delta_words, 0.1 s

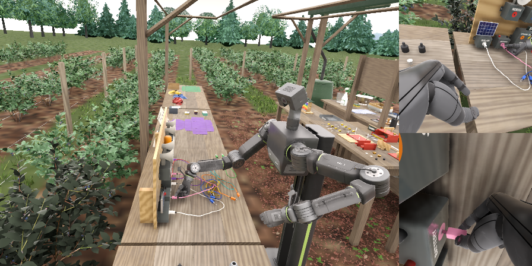R -90 894 1294, -54 21 -82, 11 98 18, 1, tips 11 30 105, 14 49 107, 6 37 53, -9 36 47, -18 35 43. L 330 718 929, 1 66 75, 97 -18 15, 12, tips 12 -22 104, 13 -56 105, 5 -37 62, -8 -34 55, -18 -32 50. Base. Camera 1739, 2 35 94, 100 -5 0

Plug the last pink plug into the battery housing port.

R left 4 up 1 near 2 cw 6 close 1t504523491i504474488m500500500r500500500l500500500 L right 0 open 1t500500500i500500500m500500500l500500500 B500500500
